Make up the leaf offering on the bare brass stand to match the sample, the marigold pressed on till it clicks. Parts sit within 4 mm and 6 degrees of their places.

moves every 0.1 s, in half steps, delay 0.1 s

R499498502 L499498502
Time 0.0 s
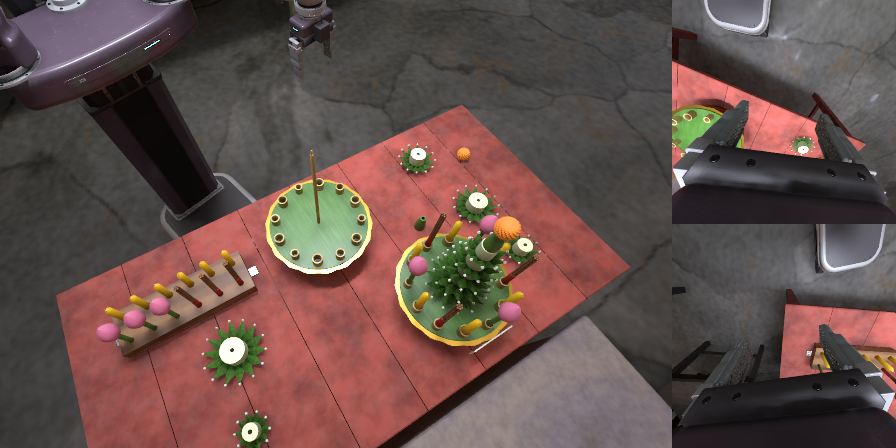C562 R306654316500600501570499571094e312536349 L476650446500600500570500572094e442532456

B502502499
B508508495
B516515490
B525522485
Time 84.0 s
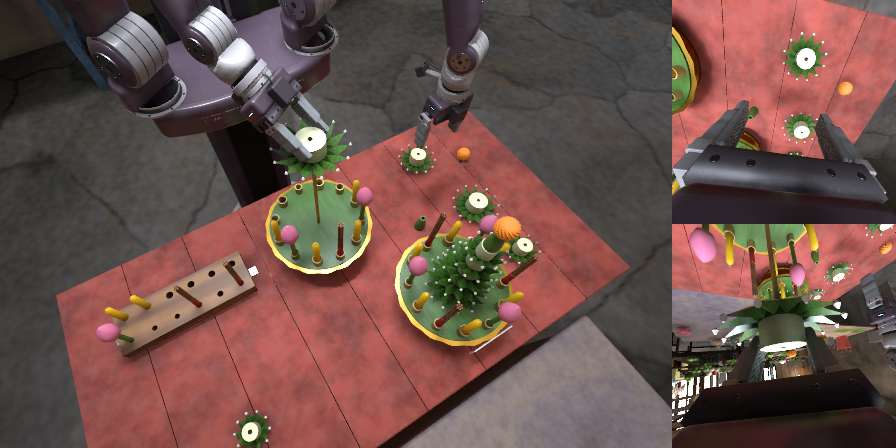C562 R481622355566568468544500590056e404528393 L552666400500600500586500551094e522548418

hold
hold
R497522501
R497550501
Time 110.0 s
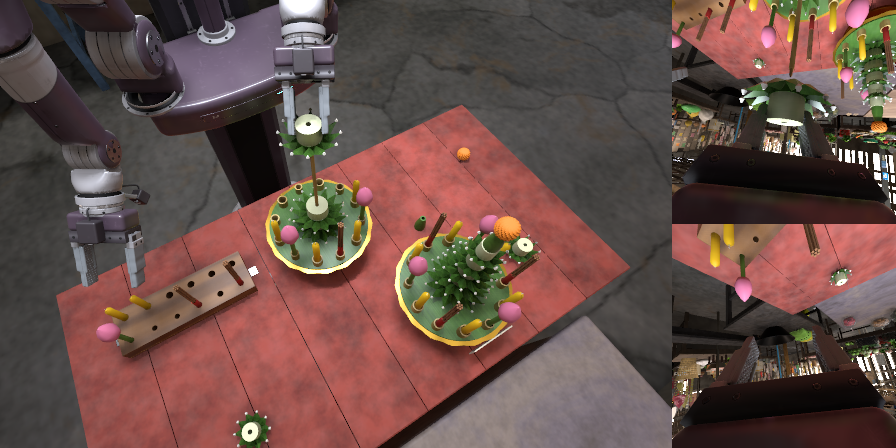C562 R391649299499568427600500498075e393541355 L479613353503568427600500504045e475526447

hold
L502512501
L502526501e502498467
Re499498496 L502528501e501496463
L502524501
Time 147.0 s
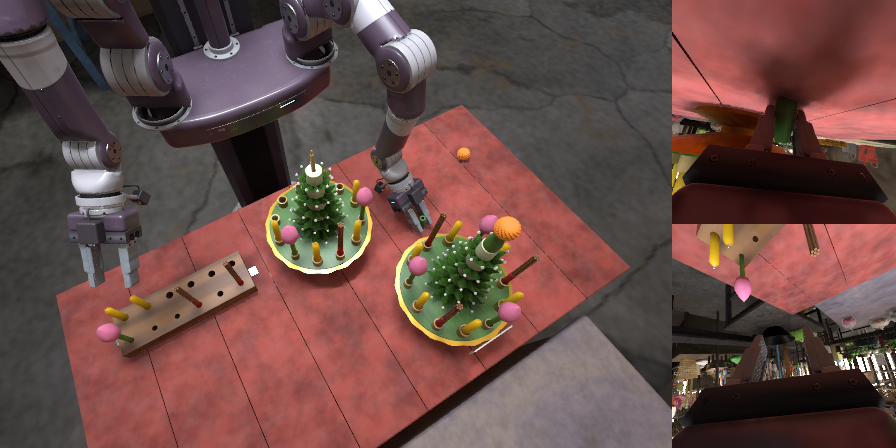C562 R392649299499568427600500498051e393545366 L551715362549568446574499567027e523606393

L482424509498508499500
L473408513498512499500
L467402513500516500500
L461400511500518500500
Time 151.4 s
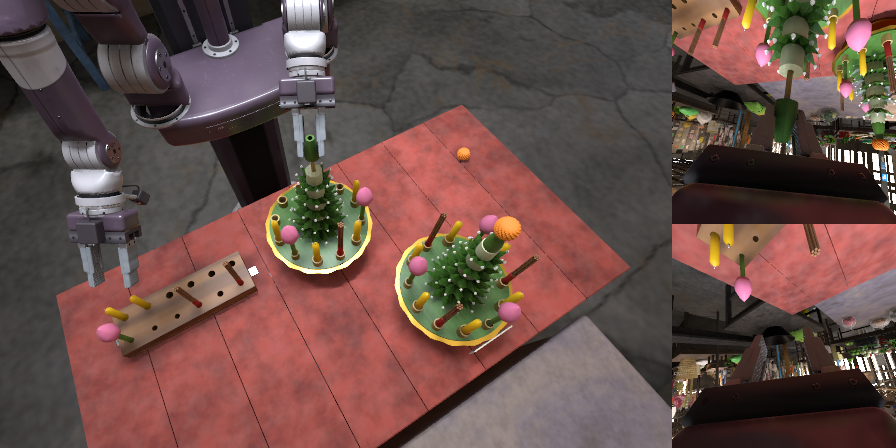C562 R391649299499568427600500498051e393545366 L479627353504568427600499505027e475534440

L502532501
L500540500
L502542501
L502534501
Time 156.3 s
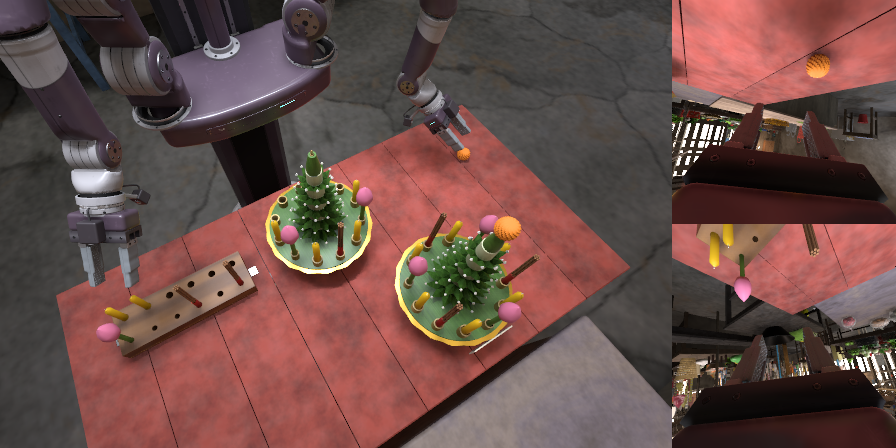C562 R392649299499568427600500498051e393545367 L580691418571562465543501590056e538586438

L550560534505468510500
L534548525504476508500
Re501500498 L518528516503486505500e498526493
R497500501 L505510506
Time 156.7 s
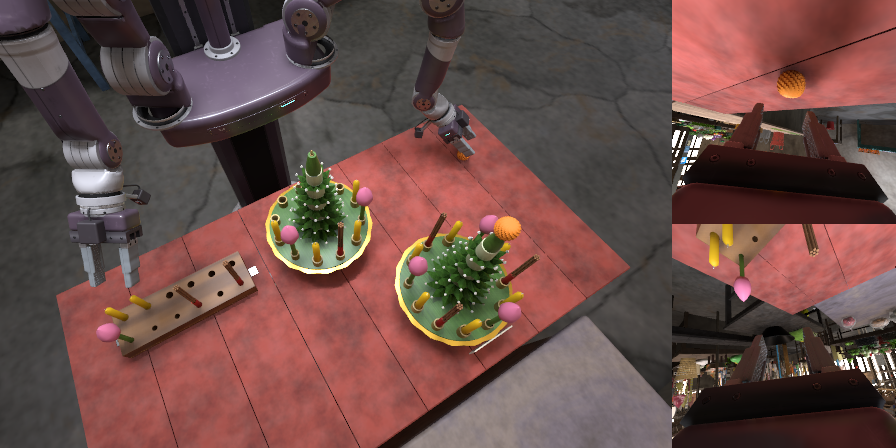C562 R392649299499568427600500498051e393545367 L592705425572568483522501598056e543596436

hold
hold
hold
hold
hold
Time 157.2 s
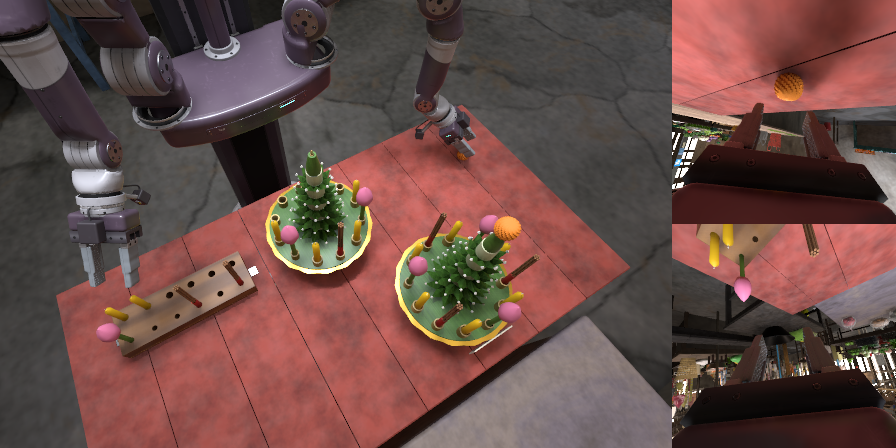C562 R392649299499568427600500498051e393545366 L592706425572568485520500598056e542597436

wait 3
L499518502
L499538502
L498544499
L498536499
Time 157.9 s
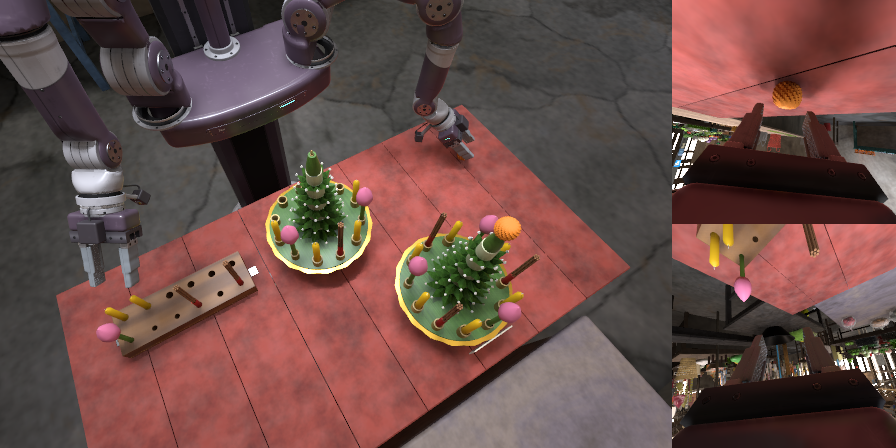C562 R392649299499568427600500498051e393545366 L592710426571568485520500598056e543602436

L496520501
hold
L497498501
L497498501500500500460
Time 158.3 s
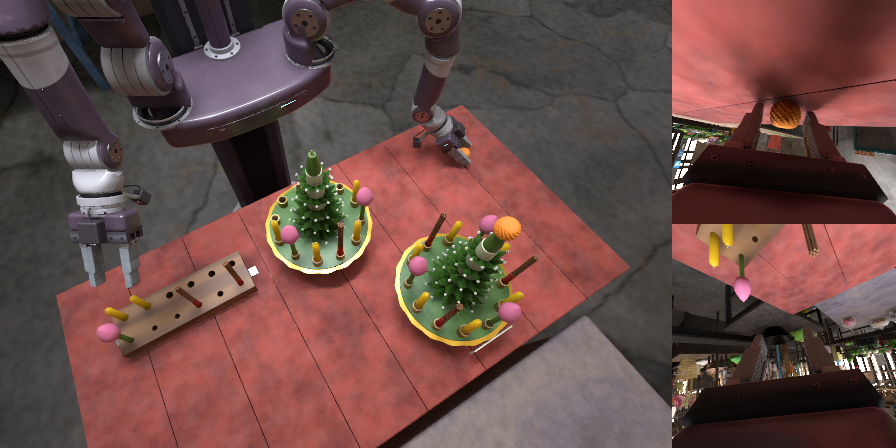C562 R392649299499568427600500498051e393545366 L592716425572568485520500598056e543607436

L500498500500500500460
L500498500500500500460
L497498501500500500490
L496494501500500500490
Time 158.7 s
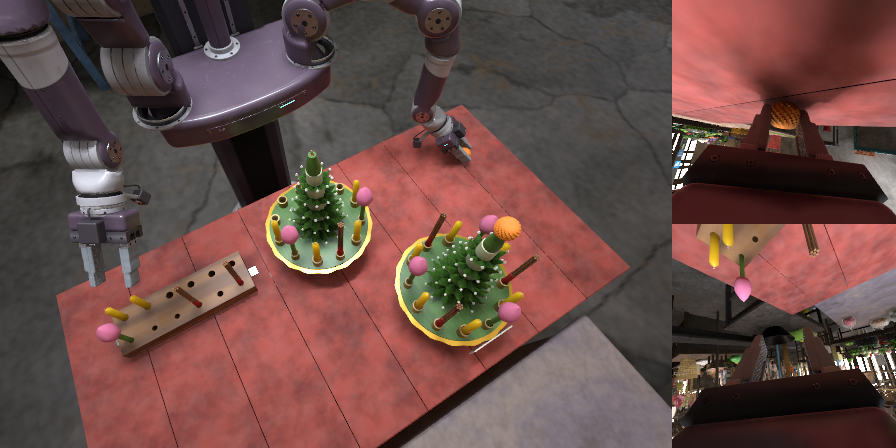C562 R392649299499568427600500498051e393545366 L592716425571568485520500598036e543607436

L493476496500502500490
L485454489500508500500
L467436477500516500500
L450424466500526500500
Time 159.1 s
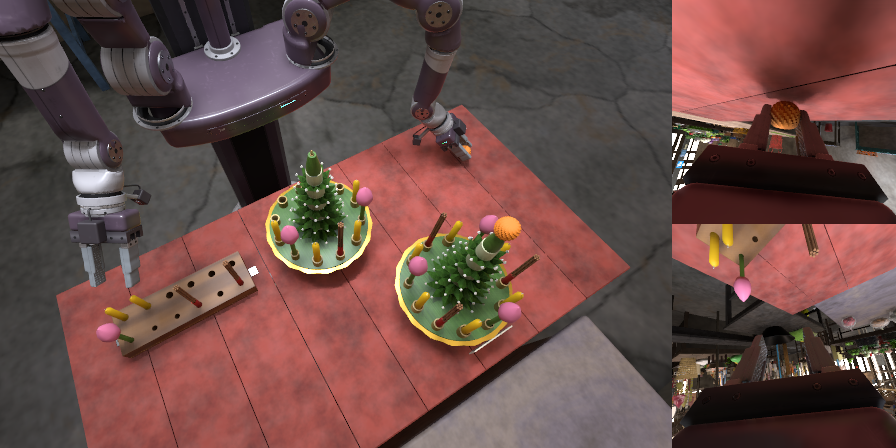C562 R392649299498568427600500498051e393545366 L590711424571568483523500597036e542602435

L440418458500530500500
L436420455498532499500
L437422453498532499500
L436424451500532500500
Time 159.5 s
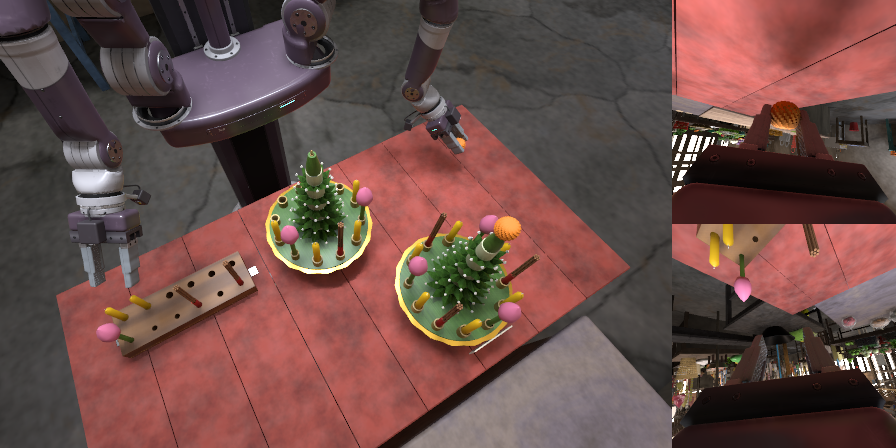C562 R392649299498568427600500498051e393545366 L578694416566568470542500591036e536585435

L435426446500530500500
L436426444498528499500
L436426442498526499500
L437428441497524501500
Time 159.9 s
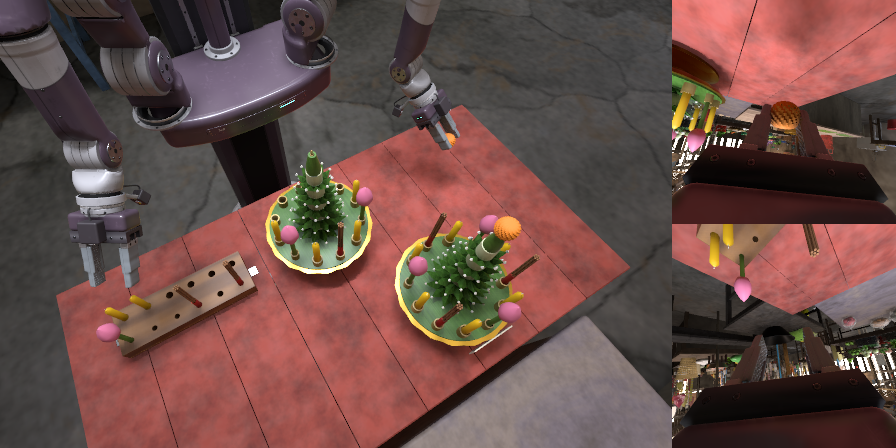C562 R392649299498568427600500498051e393545366 L565678405559568457560499580036e525569432

L437430441499522502500
L439430441500522500500
L437428439498522499500e427440492
Re500500500 L438430437497520501500e430446497
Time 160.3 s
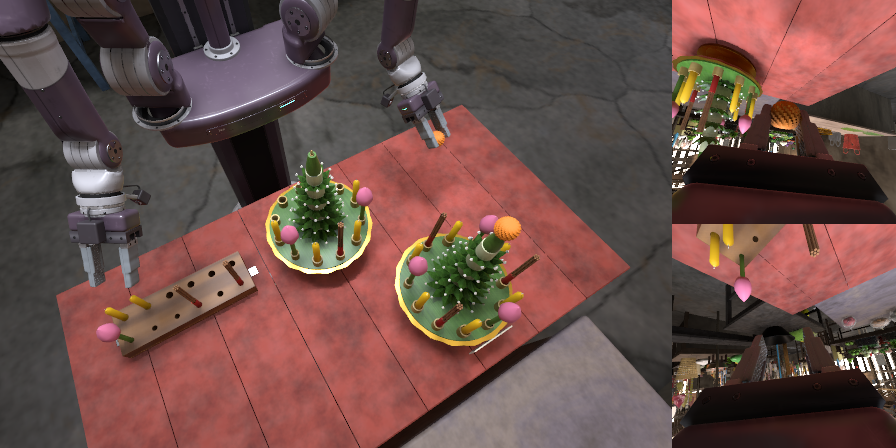C562 R392649299498568427600500498051e393545366 L551662392551569448572499570036e510554429

L440432437499520502500
L439434439499520502500
L437434439497518501500
L436434436498518499500
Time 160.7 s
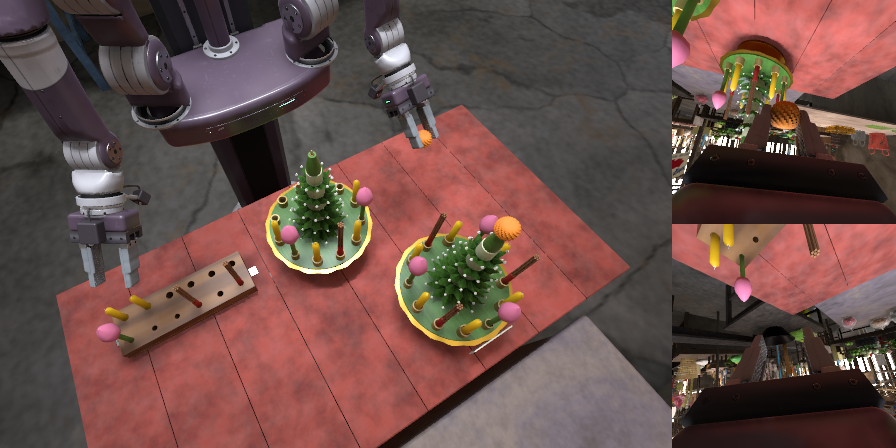C562 R392649299498568427600500498051e393545366 L538647379543569441581500559036e493543430

Re499500502 L434432437500520500500e451468524
L433434439499520502500
L430438441497520501500
L425438443497522501500
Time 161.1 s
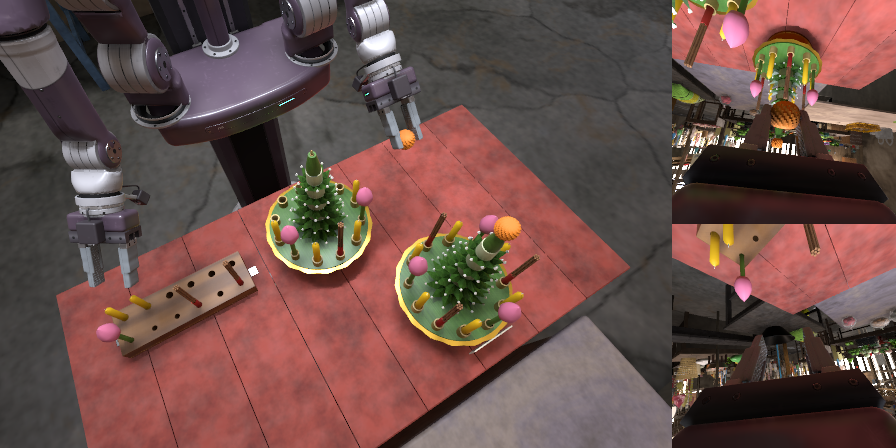C562 R391649299499568427600500498051e393545367 L526635367537569437587499550036e482537436

L418440447499524502500
L410446453499526502500
L399458467500530500500
L391472481500532500500
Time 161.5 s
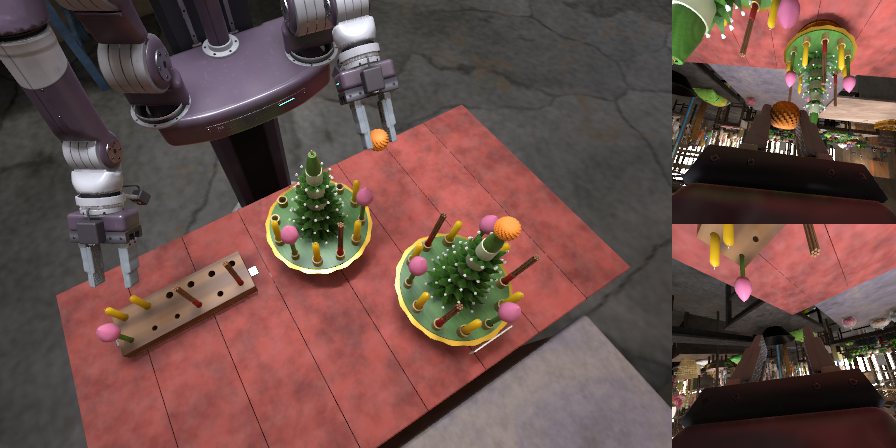C562 R391649299499568427600500498051e393545367 L508621354524568431594500533036e476534443

L386488496499532502500
L391502506499530502500
L413510504499524502500
L440512498499516502500
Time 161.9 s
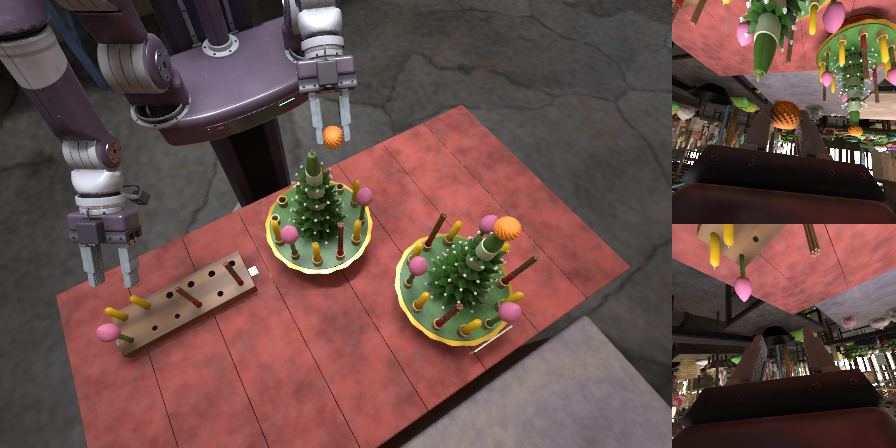C562 R391649299499568427600500498051e393545367 L487618353509568428599499512036e475534449

L467508498500510500500
L485502500500504500500
hold
hold
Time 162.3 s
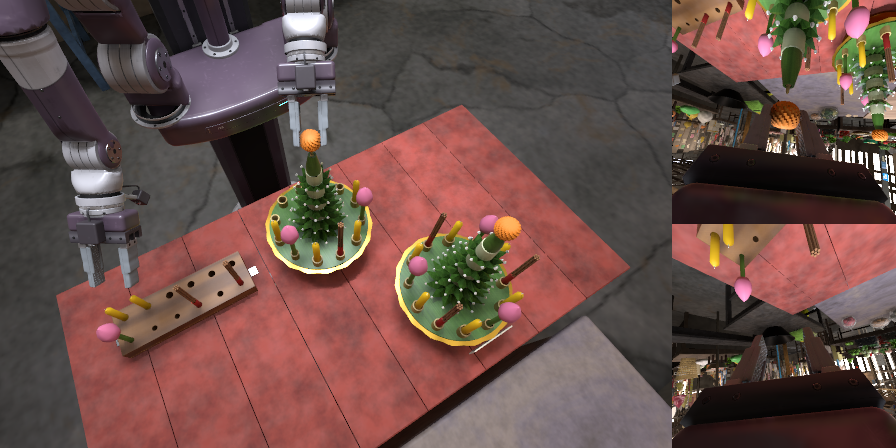C562 R391649299499568427600500498051e393545367 L479619353503568427600500504036e475534448

hold
hold
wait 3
L501506503
L501514504
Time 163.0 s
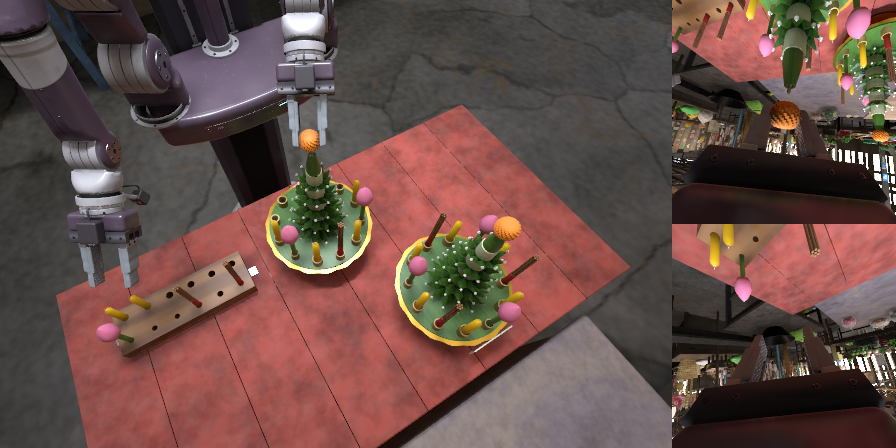C562 R391649299499568427600500498051e393545367 L479619353503568427600500504036e475534448

L501516504e500496485
L501512503e502494482
Re499502502 L502510501
L501510503e501502490
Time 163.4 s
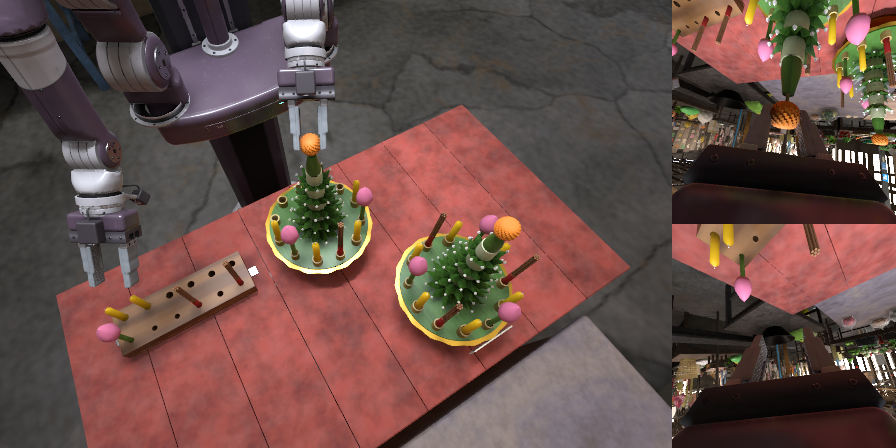C562 R391649299499568427600500498051e393545366 L479623353503568427600500504036e475534445

L499504502e500500494
Le499498496
hold
hold
L501508503
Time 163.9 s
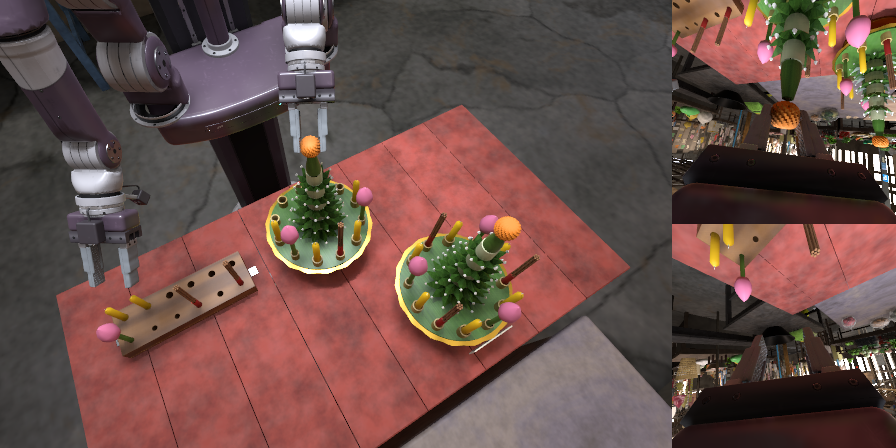C562 R391649299499568427600500498051e393545366 L479624353503568427600500504036e475534443

L501514503
L500516500
L499520502
hold
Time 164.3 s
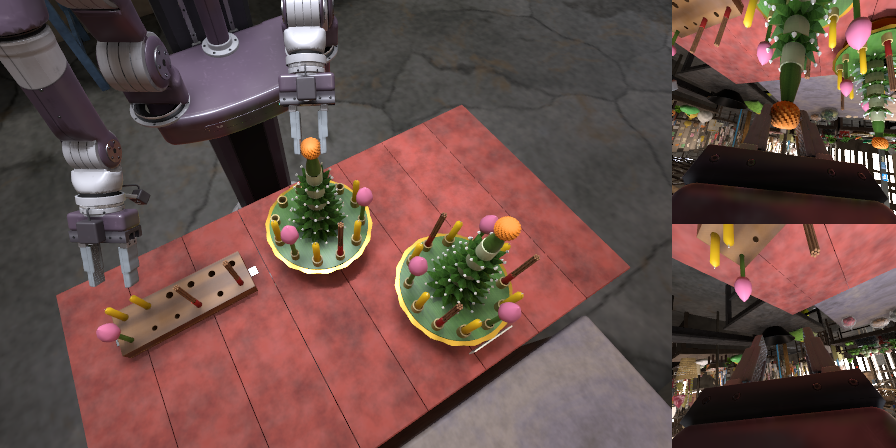C562 R391649300499568427600500498051e393545366 L479625353503567426600500504036e475534442

L500518500
hold
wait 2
L500514500
L500508500
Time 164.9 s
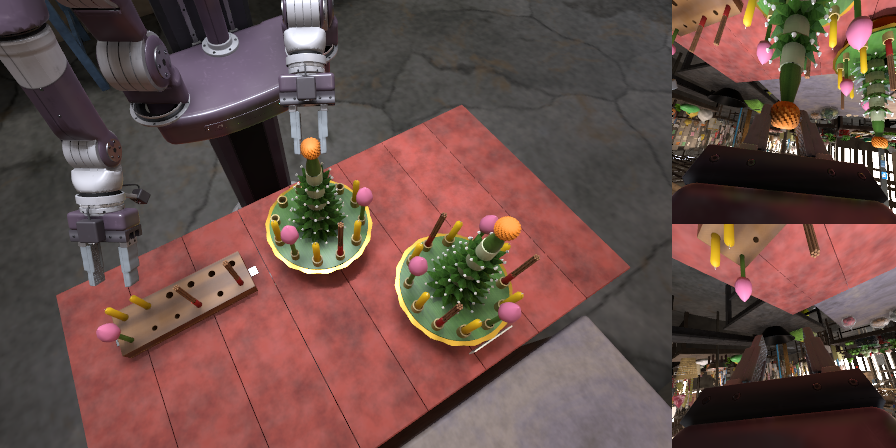C562 R391649300499568427600500498051e393545366 L479625353503567426600500504036e475534442

L500502500
L500496500
hold
hold
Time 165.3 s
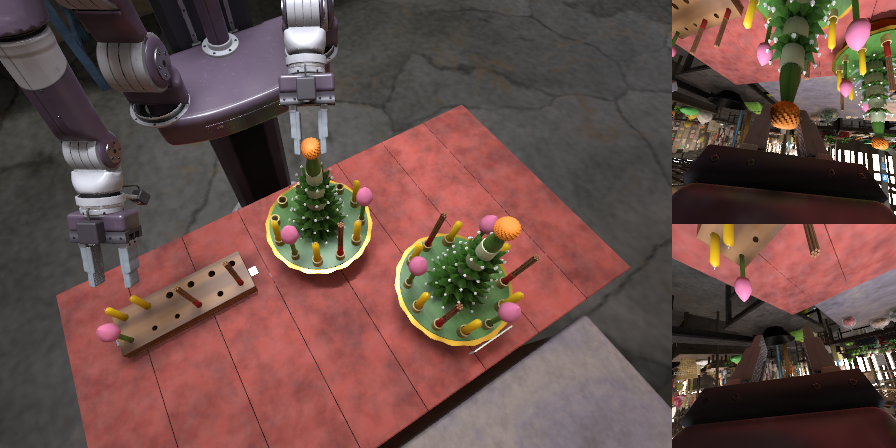C562 R391649299499568427600500498051e393545366 L479625353503569427600500504036e475534442

hold
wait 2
L500496500
L500498500498500499520
hold
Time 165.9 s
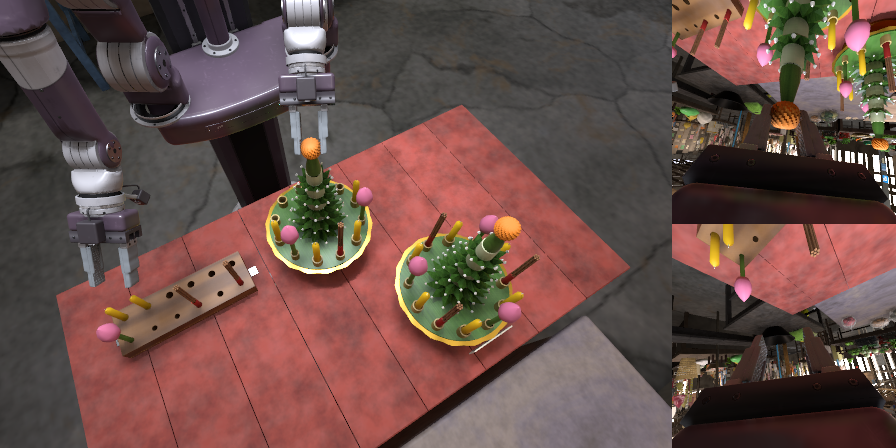C562 R391649299499568427600500498051e393545366 L479625353503569427600500504039e475534442

hold
L501502503
R501496503 L501498504
R501488503506500500500 L499482516
R501482503513500500482 L505464525
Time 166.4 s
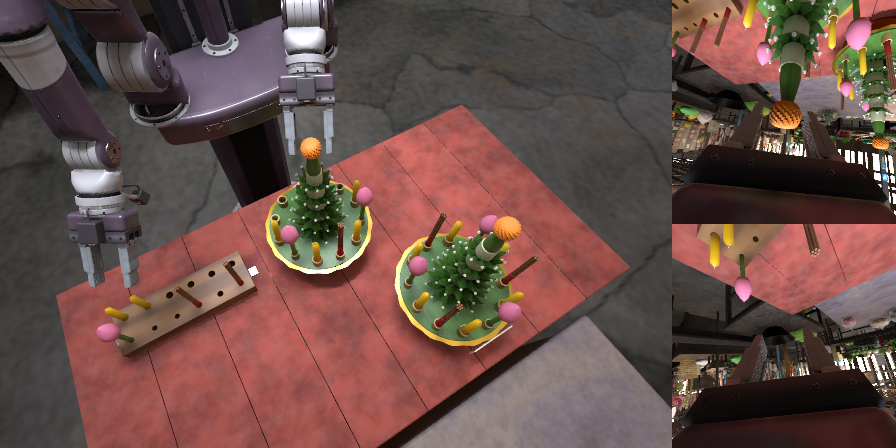C562 R391649299499568427600500498051e393545366 L479625353503568427600500504056e475534442

R500488506521500500500 L529448513492492500500
R500500506529502501500 L558442497487482500500
R498510506534504500500 L584466493492476500500
R496514505534504498500 L601494498500472500500
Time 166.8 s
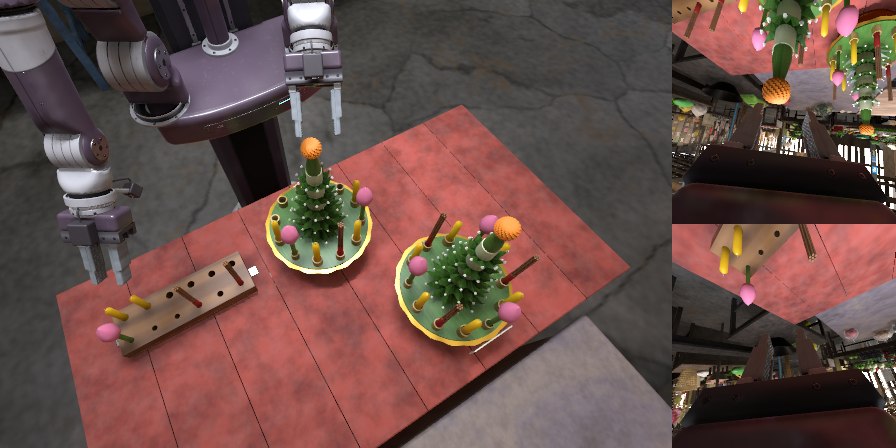C562 R391647300498579438600500497033e393541369 L484615355508564424599500510056e474533452

R494522506530504499500 L594512508506472500500
R490528505523502499500 L578520518508476500500
R486532506521500498500 L572524524510478501500
R477550507525500499500 L578530533513476504500
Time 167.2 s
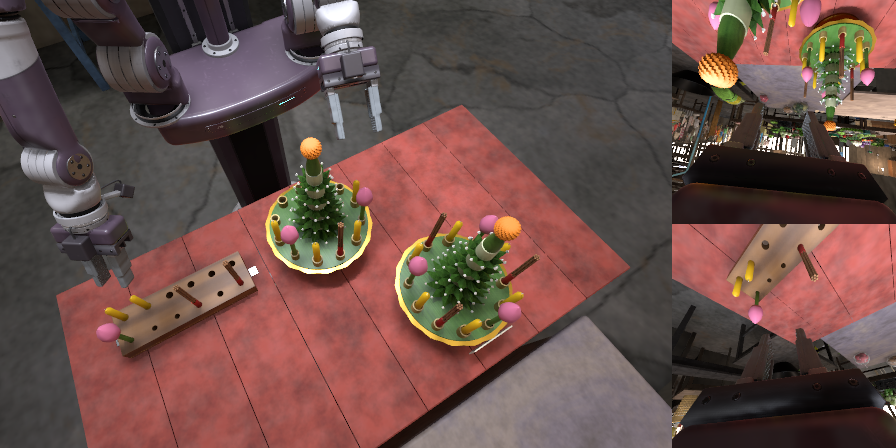C562 R390652301498590457600500495033e392541364 L502617356521567428596501528056e474532448

R468572509531498501500 L590540541515472505500
R461586511534496500500 L596546547515470507500
R459588510532496499500 L595544551513468506500
R460588508527496500500 L595542559510468503500
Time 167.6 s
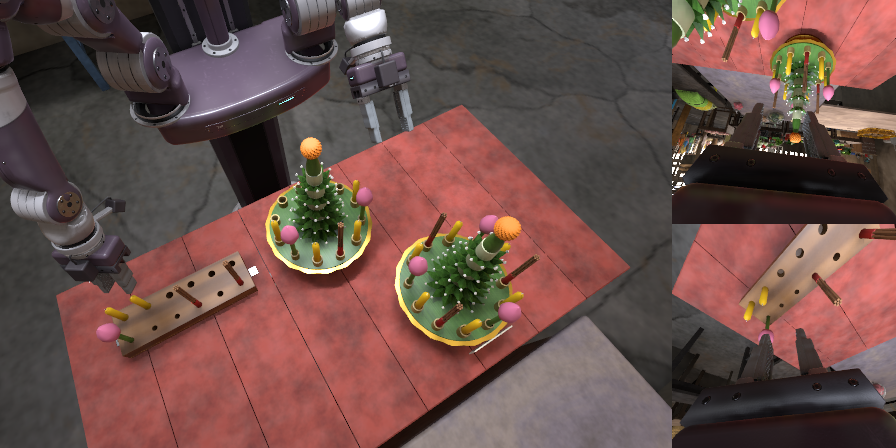C562 R384666303500598479600500497033e388550350 L519625363530574440589501546056e478532440

R464582510525496501500 L593538565504468501500
R472562510518496502500 L589536570499466497500
R483544507510498501500 L586536575497466495500
R492522504504500501500 L582536580496466492500
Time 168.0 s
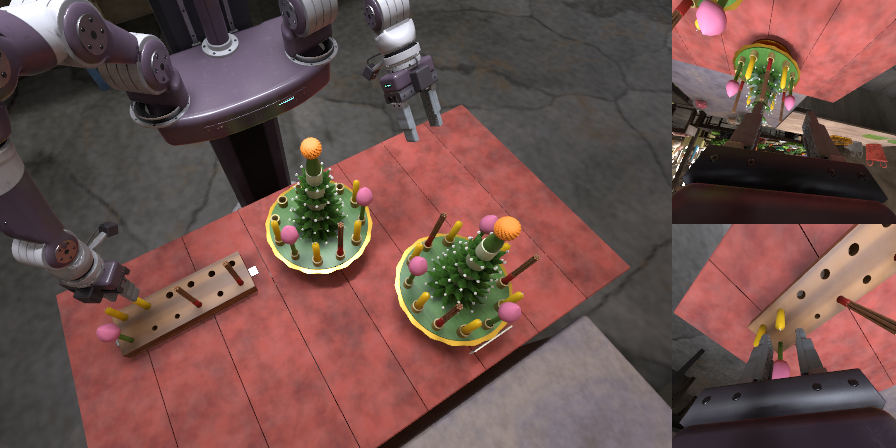C562 R376684304500600498600500500033e382564337 L537635375541577451576501565056e485534434

R497506503 L579538581495466490500
L574538578493466487500
L568538571495468488500
L550532555497476491500
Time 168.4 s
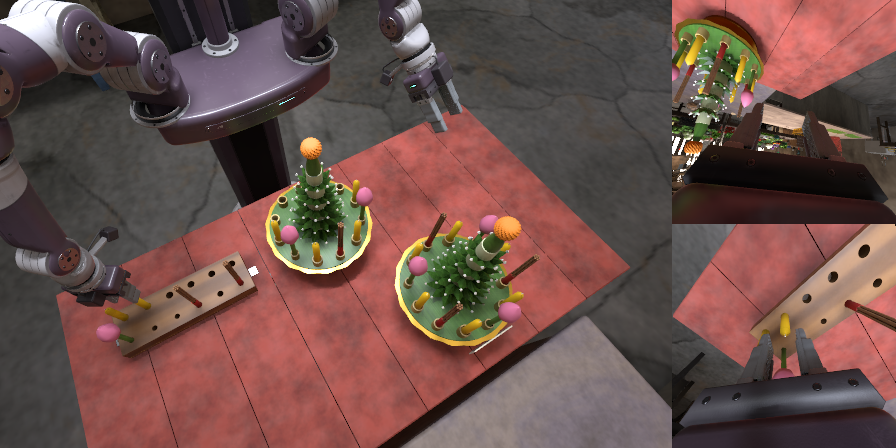C562 R375687305500600500600500500033e381567335 L554643390556572459558501581056e496539432

L534526540498484493500
L518514522499490496500
hold
hold
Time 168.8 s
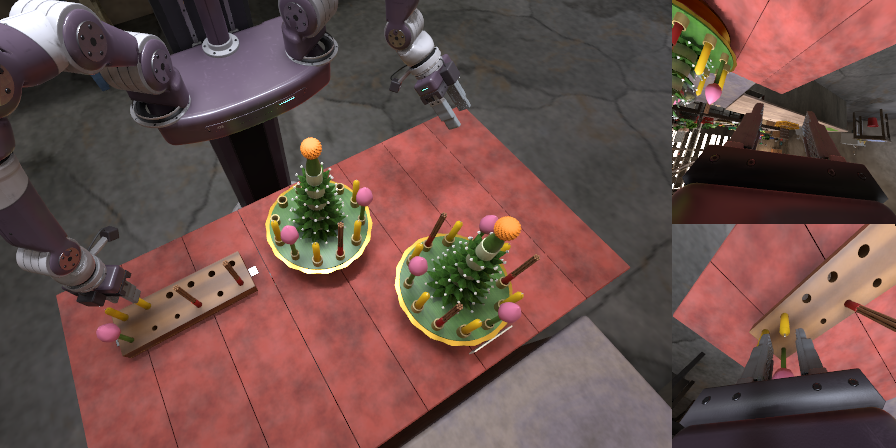C562 R375687305500600500600500500033e381567335 L562649399564568465548500588056e504544430

hold
hold
hold
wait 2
R501520503
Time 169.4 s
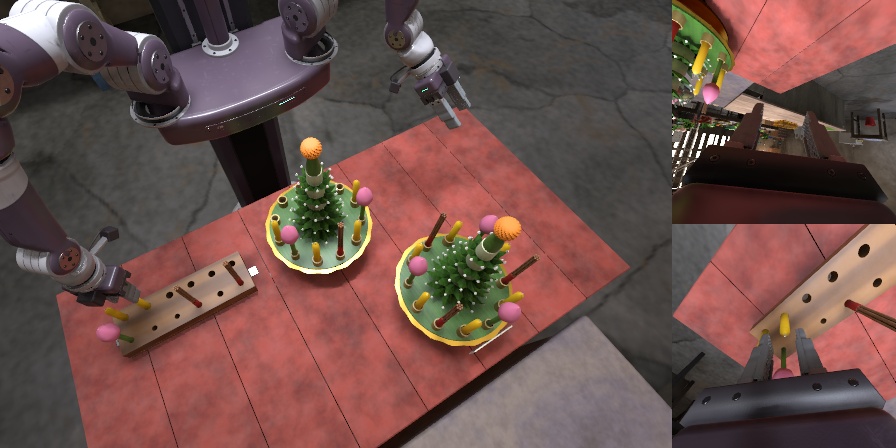C562 R375687304500600500600500500033e381567335 L562649399564568466547500588056e504544430

R501540503
R501544503
R501538503
R501522503
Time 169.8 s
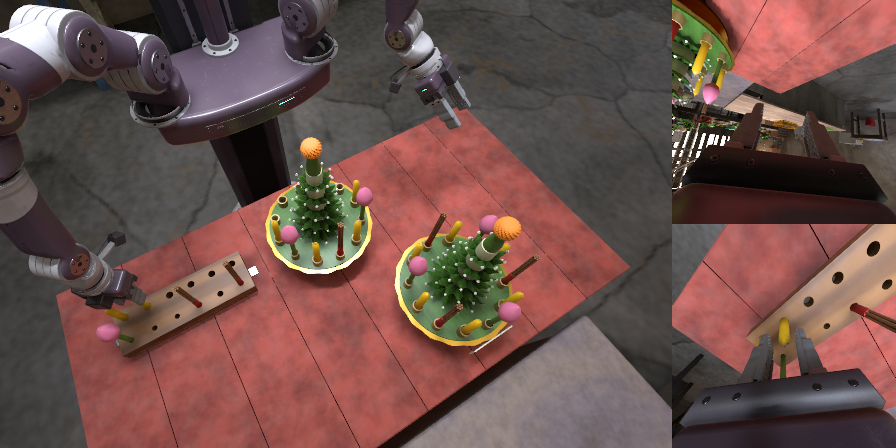C562 R375693305500600500600500500033e381572332 L562649399564568466547500588056e504544430

hold
hold
R501498503500500500466
R499498502
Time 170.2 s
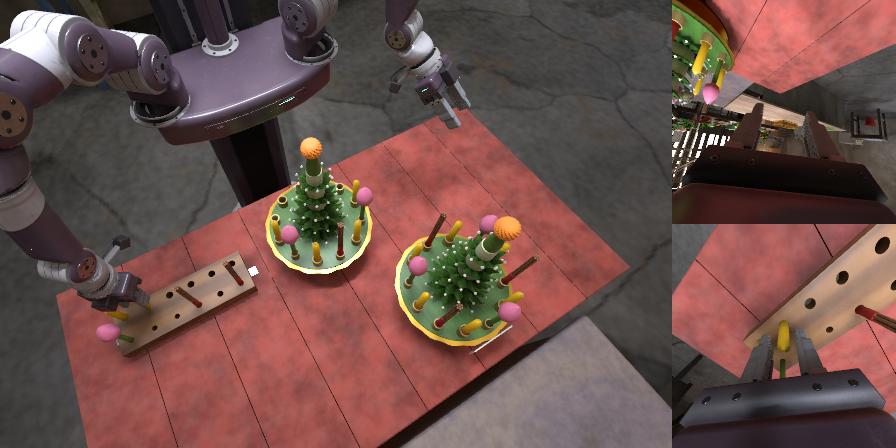C562 R375697305500600500600500500033e380575330 L562649399564568466547500588056e504544430

R499498502
hold
R499494502
R499474502
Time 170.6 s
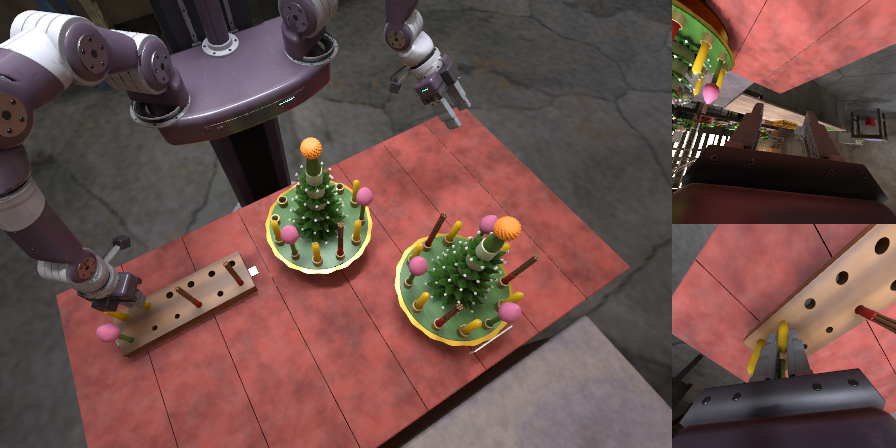C562 R375697305500600500600500500014e380575330 L562649399564568466547500588056e504544430

R499450502
R501432503
R506426508
R529436528
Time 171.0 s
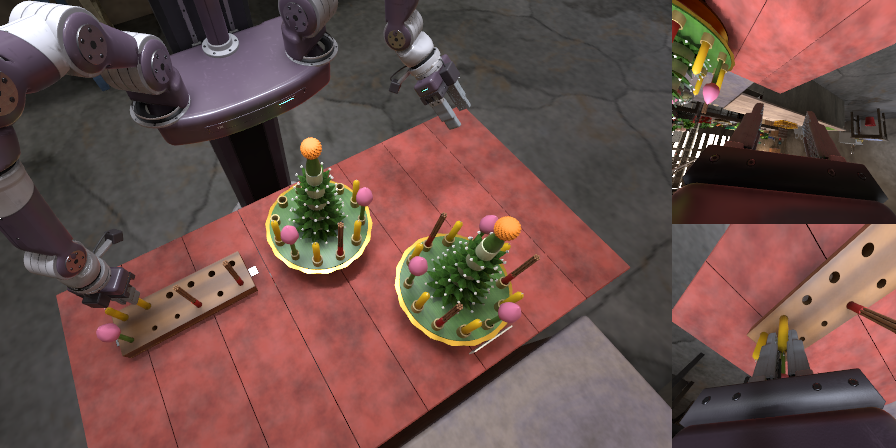C562 R375688304500600499600500500014e381568334 L562649399564568466547500588056e504544430

R555452551
R573466567
R580474573
R580478573
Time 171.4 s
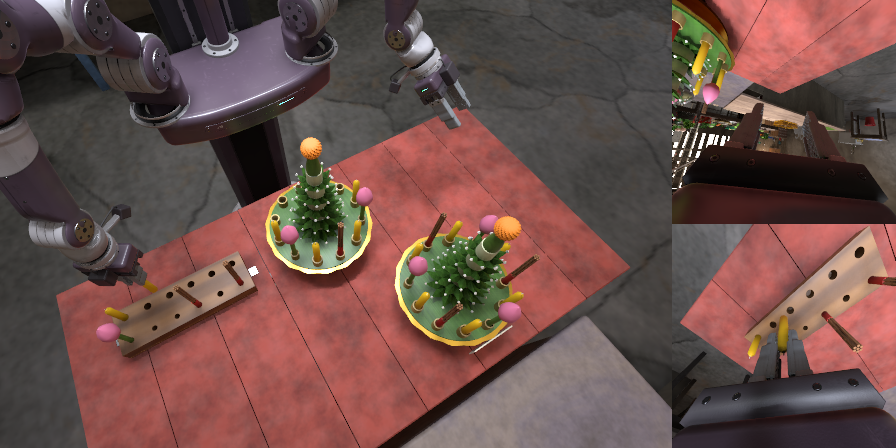C562 R386677314499600499600501500014e389556343 L562649399565568466547500588056e504544430

R582478574
R581480576
R579482575501498496500
R581482576
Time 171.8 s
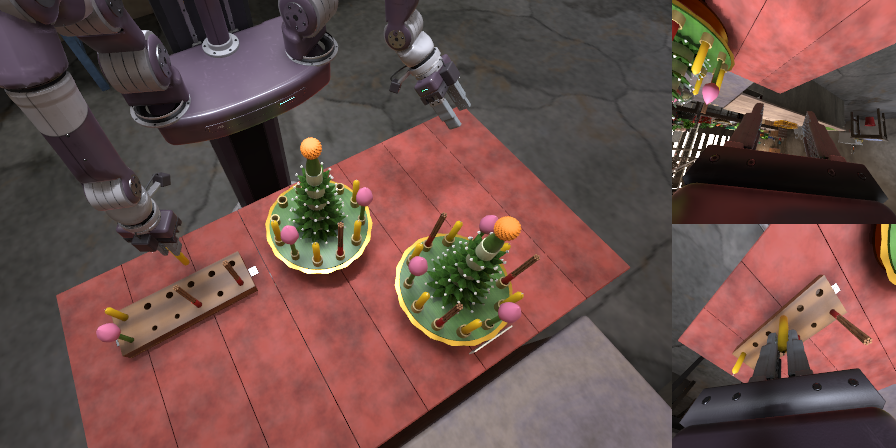C562 R403672329499600499600501500014e400549352 L562649399564568466547500588056e504544430

R581482576
R579482575
R581482576503500497500
R581484577
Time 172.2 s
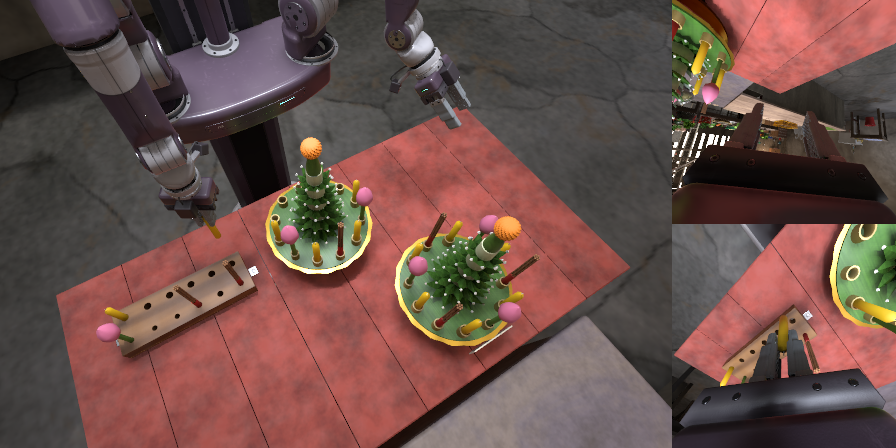C562 R420668345499600498600501501014e411545364 L562649399564568466547500588056e504544430

R580484579
R581484576
R582486572
R587490569
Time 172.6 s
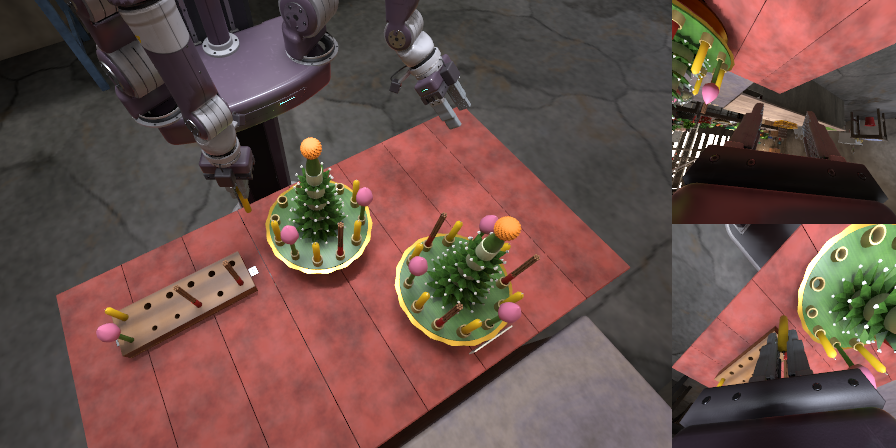C562 R435665358499600498600501501014e420542376 L562649399564568466547500588056e504544430

R591494564
R595496557
R597498553505500497500
R593502550
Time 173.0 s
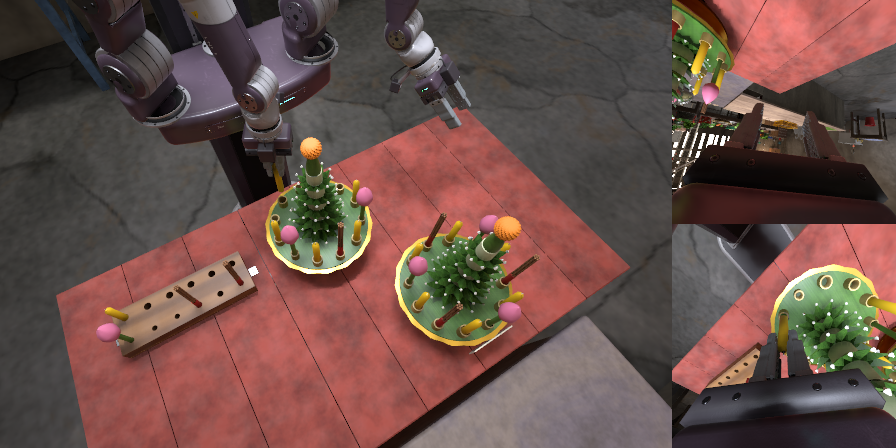C562 R457664373499600498600501501014e429544385 L562649399564568466547500588056e504544430

R584504545
R565508535
R543510522
R520508510
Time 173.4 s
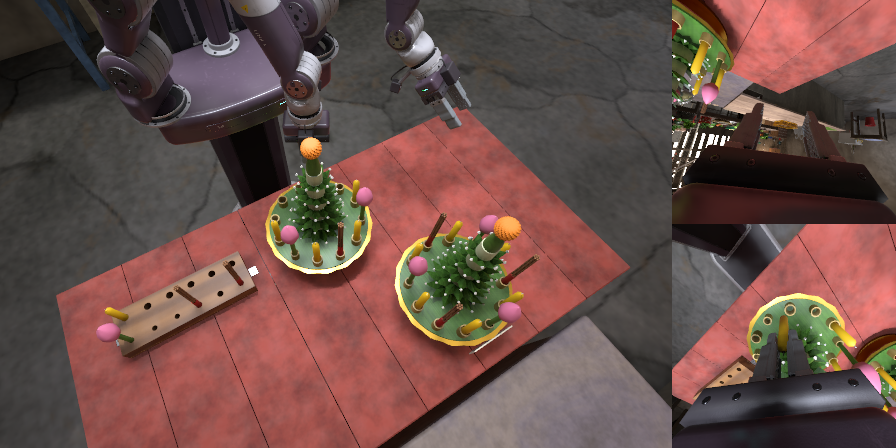C562 R475665382499600500600501501014e439548389 L562649399564568466547500588056e504544430

hold
hold
R497498501 L497498501
hold
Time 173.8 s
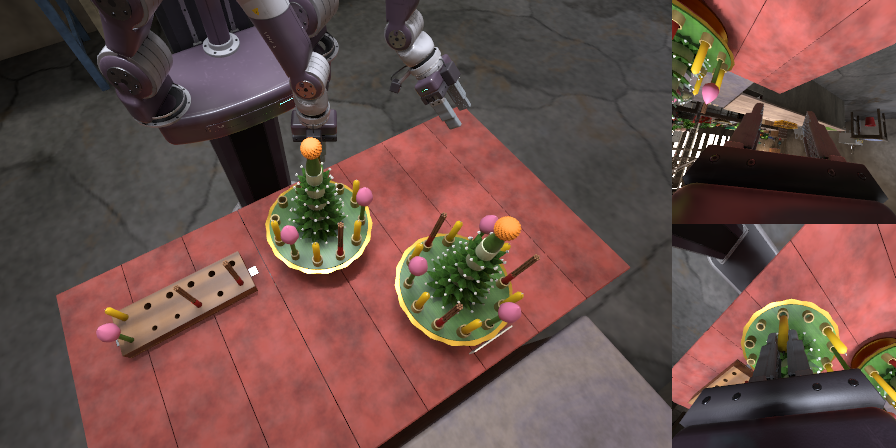C562 R478666384500600500600500501014e441550390 L562649399564568466547500588056e504544430

hold
hold
hold
hold
R495512496
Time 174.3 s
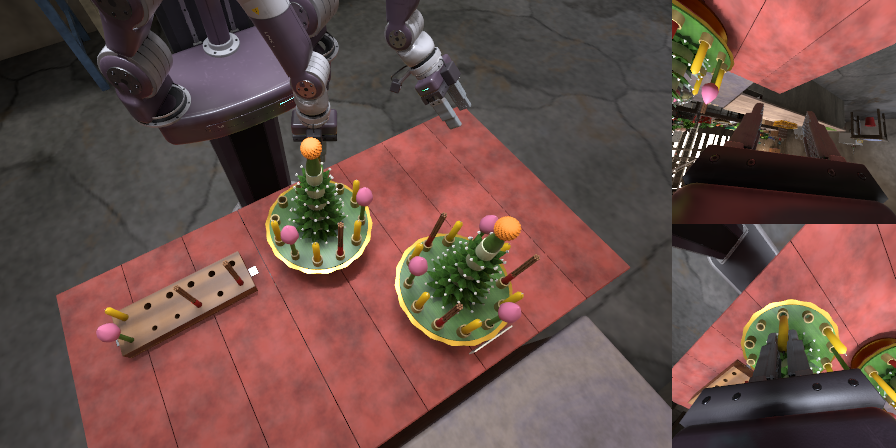C562 R478666384500600500600500501014e441550390 L562649399564568466547500588056e504544430

R494526494
R495530496
R496528499
R498526499
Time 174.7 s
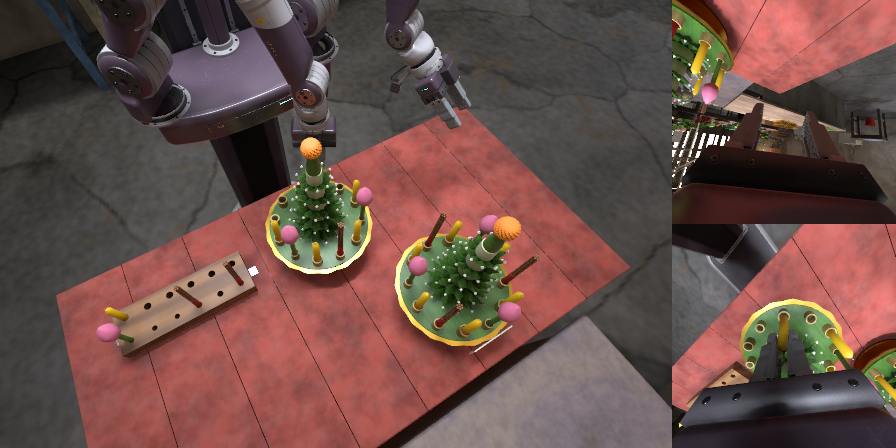C562 R478670383500600500600500501014e444553389 L562649399564568466547500588056e504544430

R497526501
R497522501
R498518499
R498510499
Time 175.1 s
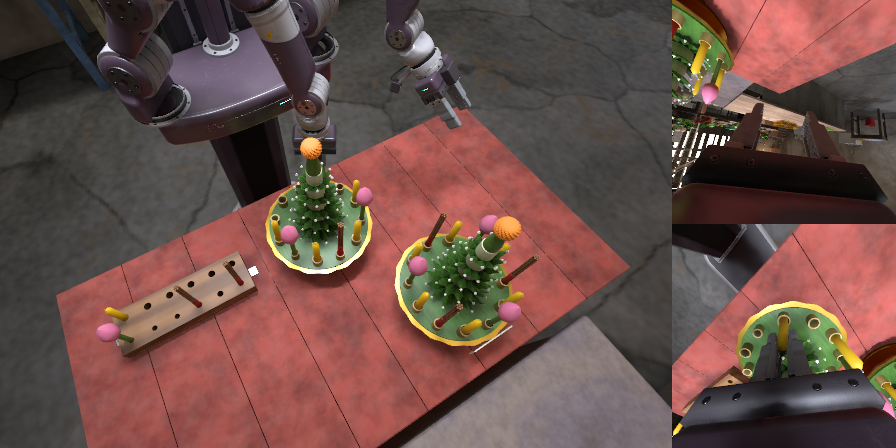C562 R478676383500600500600500501014e448556388 L562649399564568466547500588056e504544430

hold
hold
R496500501498500499519
hold
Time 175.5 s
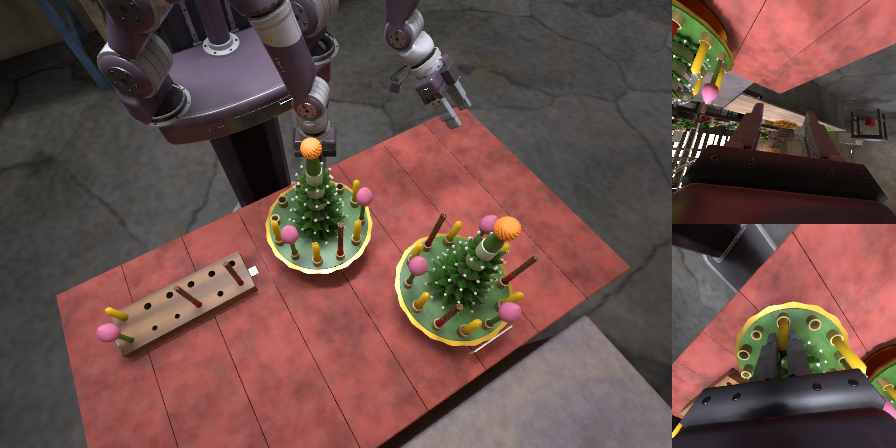C562 R478678383500600500600500501014e448557388 L562649399564568466547500588056e504544430

R498498499500500500500
R498498499
R497486501
R497464501
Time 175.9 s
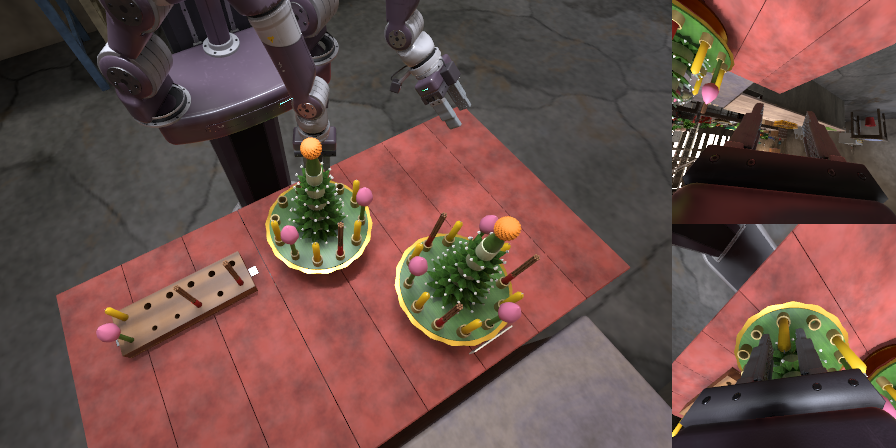C562 R478678383500600500600500501033e448557388 L562649399564568466547500588056e504544430

R489446496
R471436487498498499500
R447444475497496501500
R423468464496496501500
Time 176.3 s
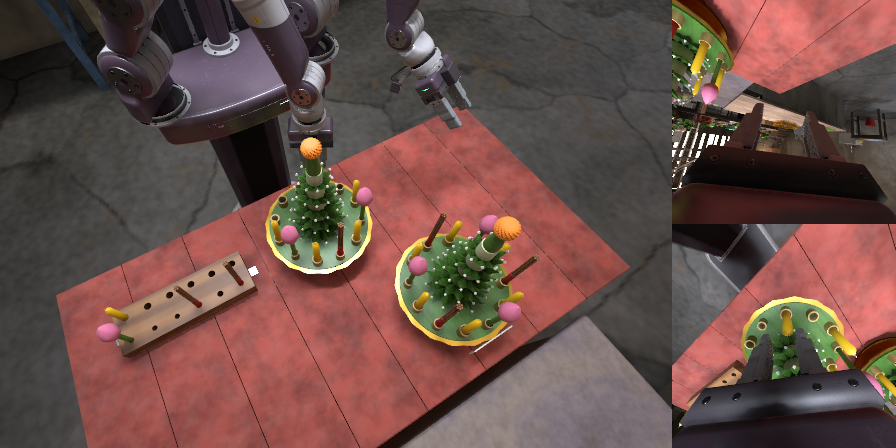C562 R475667382501600499600499501033e440550389 L563649399564568466547500588056e504544430

R410490453496494501500
R406500446496492501500
R410506440497492503500
R410510439497492503500e471492459
